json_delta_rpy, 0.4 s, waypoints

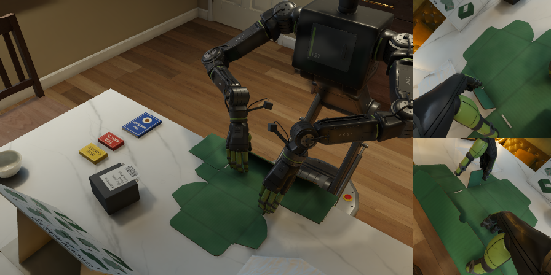R 497 -65 774, -18 14 -97, 89 44 -10, 83, tips 17 -5 124, 21 92 126, 5 95 124, -12 90 121, -28 91 108. L 603 107 806, -21 0 -98, -96 18 21, 96, tips 15 10 124, 21 -104 125, 4 -103 125, -12 -104 122, -28 -102 103. Base. Camera 1386 457 1713, -61 -48 -64, -62 78 1

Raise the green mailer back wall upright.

{"right": {"position": {"x": -2.9, "y": -1.5, "z": -13.9}, "rotation": {"roll": -0.4, "pitch": 1.0, "yaw": -0.2}, "grip": 0.71, "thumb": {"thumb_x": -2.1, "thumb_y": 8.7, "thumb_z": 1.0}, "index": {"index_x": 0.0, "index_y": 0.5, "index_z": 0.0}, "middle": {"middle_x": -1.1, "middle_y": -0.2, "middle_z": 0.9}, "ring": {"ring_x": -0.7, "ring_y": 0.2, "ring_z": 0.2}}, "left": {"position": {"x": -5.6, "y": -1.5, "z": -0.3}, "rotation": {"roll": 0.0, "pitch": 0.1, "yaw": 0.0}, "thumb": {"thumb_x": -0.2, "thumb_y": 0.5, "thumb_z": 0.0}, "index": {"index_x": -0.1, "index_y": 0.2, "index_z": 0.0}, "middle": {"middle_x": 0.1, "middle_y": -0.3, "middle_z": 0.8}, "ring": {"ring_x": -0.1, "ring_y": 0.0, "ring_z": 0.0}}, "base": {"forward": -0.1, "left": -0.1, "turn_left": 0.0}}
